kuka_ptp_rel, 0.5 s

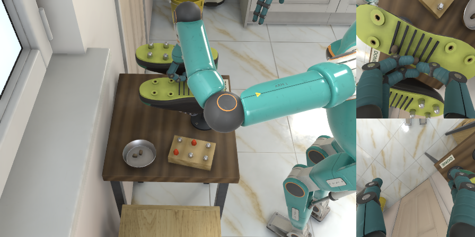R joints 115 44 -64 104 103 -100 -2, 420 -16 260, 0 0 -100, 0 100 0, 126, tips 0 -75 146, 12 74 147, -12 74 147. L joints 67 80 -32 104 -91 102 101, 474 356 169, -1 0 -100, 47 88 0, 0, tips 0 9 130, 12 -11 131, -12 0 127. Torso joints 425. Base. Camera -38 994 971, 41 -48 -77, -76 -65 1

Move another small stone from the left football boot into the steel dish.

R: PTP_REL {A1 -0.01, A2 0.03, A3 0.01, A4 0.06, A5 0.01, A6 0.01, A7 0.03}
L: PTP_REL {A1 1.19, A2 0.53, A3 0.52, A4 -0.46, A5 1.02, A6 1.35, A7 -0.30}
L: SET_thumb({thumb_x 0.0, thumb_y 1.1, thumb_z 0.7})
